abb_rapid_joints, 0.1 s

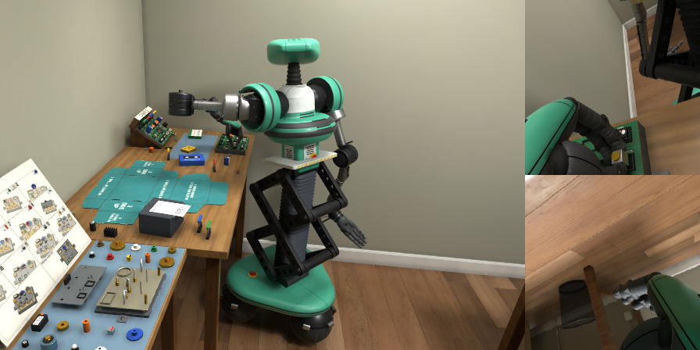R joints -23 8 0 51 0 -80 40, -200 -287 452, -95 32 -1, -20 -63 -75, 96, tips 15 -12 123, 21 106 124, 4 106 125, -13 107 122, -28 104 102. L joints 100 51 -104 114 125 -60 -69, 358 66 854, -8 -4 -100, 46 88 -7, 6, tips 15 -36 124, 24 -59 126, 6 -56 124, -10 -43 56, -22 -42 51. Torso joints 206. Base. Camera -1123 1292 1546, 66 -64 -41, -67 -74 7
T_ROB_R: MoveAbsJ [-22.8,8.1,-0.2,50.6,0.0,-80.2,40.4], vmax, fine, tool0;
T_ROB_R: g_MoveTo 96.0;
T_ROB_R: Set_thumb [15.0,-12.1,123.0];
T_ROB_R: Set_index [21.1,105.7,124.2];
T_ROB_R: Set_middle [4.0,106.4,125.3];
T_ROB_R: Set_ring [-12.5,106.8,121.6];
T_ROB_R: Set_little [-28.1,104.4,102.2];
T_ROB_L: MoveAbsJ [100.0,51.2,-103.9,113.8,124.8,-59.8,-68.9], vmax, fine, tool0;
T_ROB_L: g_MoveTo 5.8;
T_ROB_L: Set_thumb [14.5,-36.4,123.8];
T_ROB_L: Set_index [24.1,-58.8,125.6];
T_ROB_L: Set_middle [6.0,-55.5,124.3];
T_ROB_L: Set_ring [-9.9,-43.0,55.8];
T_ROB_L: Set_little [-21.8,-41.8,50.7];
Set_torso [206.2];
Set_base [0.0,0.0,0.0];

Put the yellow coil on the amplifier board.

T_ROB_R: MoveAbsJ [-22.7,8.1,-0.2,50.3,0.0,-80.1,40.4], vmax, fine, tool0;
T_ROB_R: Set_thumb [14.9,-12.0,123.1];
T_ROB_R: Set_index [21.1,105.6,124.2];
T_ROB_R: Set_middle [3.9,106.3,125.3];
T_ROB_R: Set_ring [-12.6,106.7,121.6];
T_ROB_L: MoveAbsJ [99.9,51.0,-104.1,113.4,125.0,-59.7,-69.1], vmax, fine, tool0;
T_ROB_L: g_MoveTo 0.0;
T_ROB_L: Set_thumb [18.1,-46.5,120.8];
T_ROB_L: Set_index [22.3,-50.5,122.7];
T_ROB_L: Set_middle [6.0,-54.1,123.6];
T_ROB_L: Set_ring [-10.4,-42.5,55.9];
T_ROB_L: Set_little [-21.4,-41.8,50.6];
Set_base [0.1,-0.1,0.0];
